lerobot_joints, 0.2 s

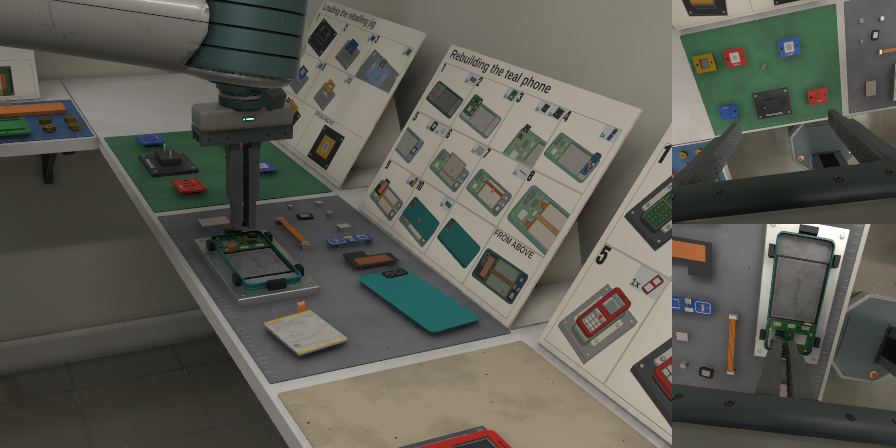R joints 85 31 -99 109 -98 80 -13, 552 -111 869, 0 0 -100, -100 -3 0, 8. L joints 99 48 -86 111 -80 98 -115, 555 247 1073, 0 0 -100, 0 -100 0, 128. Torso joints 712. Base. Camera 228 -1166 1314, 38 85 -38, 92 -39 4
{"right_j1.pos": 85.2, "right_j2.pos": 30.8, "right_j3.pos": -99.2, "right_j4.pos": 109.1, "right_j5.pos": -98.2, "right_j6.pos": 80.2, "right_j7.pos": -12.6, "right_grip.pos": 6, "left_j1.pos": 99.3, "left_j2.pos": 47.6, "left_j3.pos": -85.6, "left_j4.pos": 111.3, "left_j5.pos": -80.0, "left_j6.pos": 98.1, "left_j7.pos": -115.3, "left_grip.pos": 100, "t1.pos": 712.3, "forward.pos": 0.0, "left.pos": 0.0, "turn_left.pos": 0.0}

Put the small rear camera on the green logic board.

{"right_j1.pos": 85.1, "right_j2.pos": 30.8, "right_j3.pos": -99.3, "right_j4.pos": 109.0, "right_j5.pos": -98.2, "right_j6.pos": 80.2, "right_j7.pos": -12.7, "right_grip.pos": 4, "left_j1.pos": 99.3, "left_j2.pos": 47.6, "left_j3.pos": -85.6, "left_j4.pos": 111.3, "left_j5.pos": -80.1, "left_j6.pos": 98.1, "left_j7.pos": -115.3, "left_grip.pos": 100, "t1.pos": 712.4, "forward.pos": 0.0, "left.pos": 0.0, "turn_left.pos": 0.0}
